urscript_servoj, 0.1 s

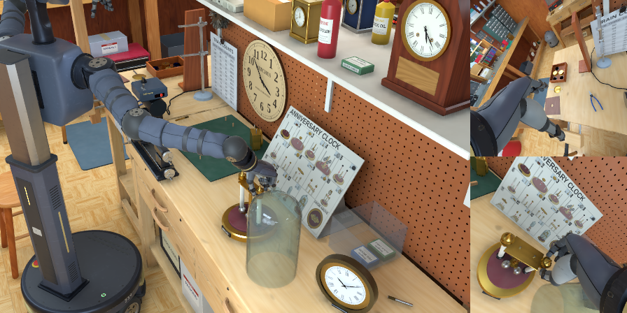R joints 100 125 -95 44 115 -67 -59, 35 -852 178, 1 0 -100, 88 -47 1, 16, tips 15 25 124, 15 69 125, 6 43 74, -10 41 66, -21 40 59. L joints 109 43 -72 101 78 -98 56, 540 175 457, 0 0 -100, -100 0 0, 96, tips 15 12 123, 21 -106 124, 4 -106 125, -13 -107 122, -28 -104 102. Torso joints 716. Base. Camera -1114 -1381 1111, 74 40 -54, 48 -88 0
servoj([1.7445, 2.1795, -1.6608, 0.7760, 2.0122, -1.1607, -1.0286]) # right
rq_move(213) # right
set_thumb([0.015, 0.025, 0.124]) # right
set_index([0.015, 0.069, 0.125]) # right
set_middle([0.006, 0.043, 0.074]) # right
set_ring([-0.010, 0.041, 0.066]) # right
set_little([-0.021, 0.040, 0.059]) # right
servoj([1.9095, 0.7448, -1.2602, 1.7712, 1.3691, -1.7090, 0.9782]) # left
rq_move(0) # left
set_thumb([0.015, 0.012, 0.123]) # left
set_index([0.021, -0.106, 0.124]) # left
set_middle([0.004, -0.106, 0.125]) # left
set_ring([-0.013, -0.107, 0.122]) # left
set_little([-0.028, -0.104, 0.102]) # left
set_torso([0.716])
set_base([0.000, 0.000, 0.0000])

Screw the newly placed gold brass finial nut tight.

servoj([1.7520, 2.1565, -1.6531, 0.7275, 2.0206, -1.2078, -1.1074]) # right
rq_move(214) # right
set_index([0.015, 0.068, 0.125]) # right
set_ring([-0.010, 0.041, 0.065]) # right
set_little([-0.021, 0.039, 0.059]) # right
servoj([1.9094, 0.7487, -1.2593, 1.7741, 1.3702, -1.7090, 0.9772]) # left
set_base([0.000, 0.000, -0.0001])
